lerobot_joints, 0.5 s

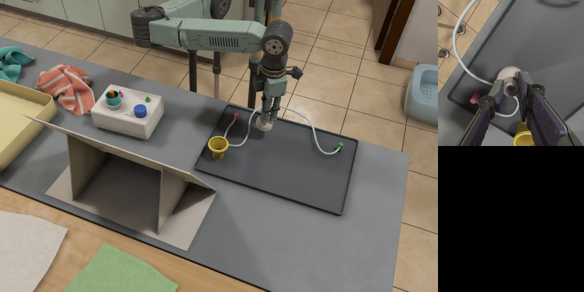R joints 9 104 -78 104 -74 98 -34, 565 337 100, 1 1 -100, 75 66 1, 21. Torso joints 572. Camera 1402 551 938, -60 -26 -76, -41 91 2
{"j1.pos": 9.1, "j2.pos": 103.6, "j3.pos": -77.5, "j4.pos": 103.7, "j5.pos": -74.2, "j6.pos": 98.2, "j7.pos": -34.1, "grip.pos": 17, "t1.pos": 572.4}

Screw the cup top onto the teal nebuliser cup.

{"j1.pos": 26.8, "j2.pos": 105.2, "j3.pos": -71.9, "j4.pos": 109.1, "j5.pos": -69.7, "j6.pos": 101.2, "j7.pos": -59.4, "grip.pos": 0, "t1.pos": 571.2}
